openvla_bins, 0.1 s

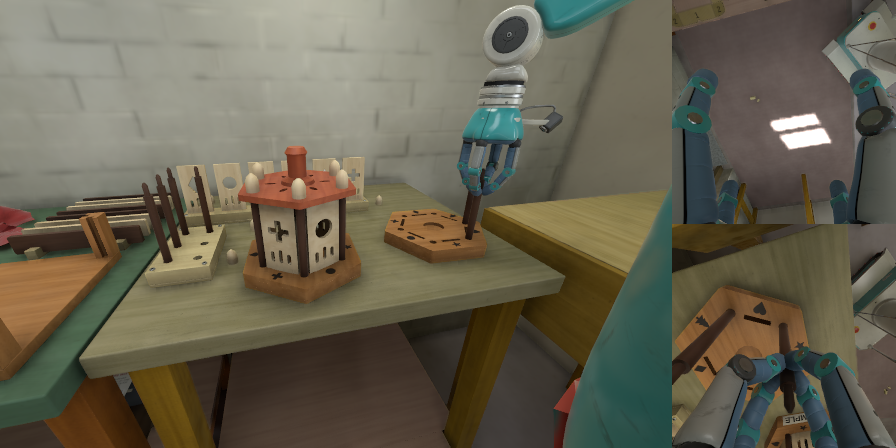R 250 -63 457, -1 93 38, -74 25 -63, 6, tips 0 -6 123, 9 0 122, 0 13 123, -9 0 122. L -546 -7 -175, 0 91 41, 70 -29 65, 126, tips 0 73 123, 73 0 123, 0 -73 123, -73 0 123. Base. Head -45 24. Camera 257, -1 -91 -41

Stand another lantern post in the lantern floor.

128 127 127 128 128 128 0 128 122 131 138 127 135 128 138 136 119 127 134 128 128 128 128 128 128 255 128 128 128 128 128 128 128 128 128 128 128 128 128 128 128 128 128
